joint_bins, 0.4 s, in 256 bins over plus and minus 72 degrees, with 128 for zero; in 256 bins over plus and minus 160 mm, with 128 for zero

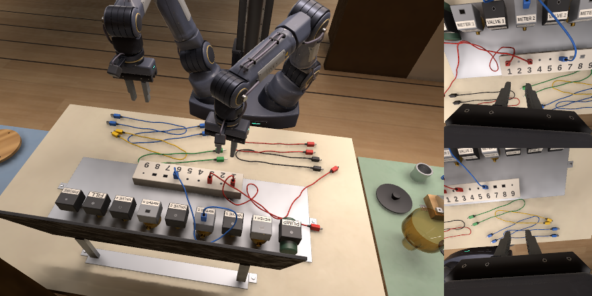R joints 6 7 8 89 -21 86 4, 412 -300 253, 0 0 -100, 0 -100 0, 31. L joints -36 47 -6 66 -12 80 25, 506 -29 169, -3 0 -100, -17 -99 0, 31. Torso joints 475. Base. Camera 1043 18 797, -65 -7 -75, -14 99 3

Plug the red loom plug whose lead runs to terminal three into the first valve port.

128 128 128 128 128 128 128 71 145 119 128 144 124 137 96 71 128 128 128 128
